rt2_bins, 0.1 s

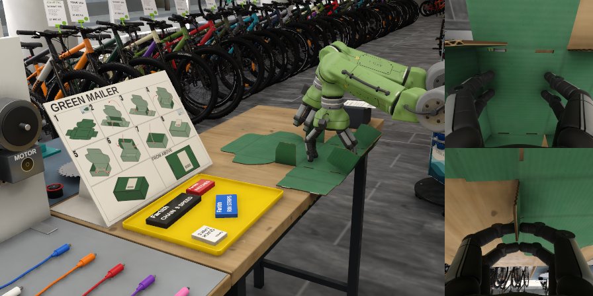R 663 -106 882, 38 0 -93, 1 100 0, 0, tips 18 -8 131, 18 8 131, -18 7 132, -18 -6 132. L 514 56 857, 0 0 -100, 100 0 0, 83, tips 18 50 147, 18 -49 147, -18 -52 147, -18 50 147. Base. Camera 106 1263 1341, 50 -80 -34, -85 -52 -4

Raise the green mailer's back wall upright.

0 128 128 128 128 128 128 254 128 132 125 128 122 123 128 122 124 128 134 124 128 128 128 128 128 128 116 128 128 128 128 128 128 128 128 128 128 128 128 128 128 128
